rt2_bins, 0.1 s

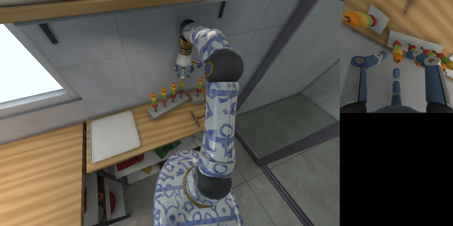R 611 5 220, 1 0 -100, -26 96 0, 49, tips 0 -33 147, 28 16 147, -28 16 147. Base. Camera 13 144 698, 58 -6 -81, -10 -99 0

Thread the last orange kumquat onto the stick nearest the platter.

0 128 128 124 128 128 128 168 128 128 128 128 128 128 128 128 128 128 128 128
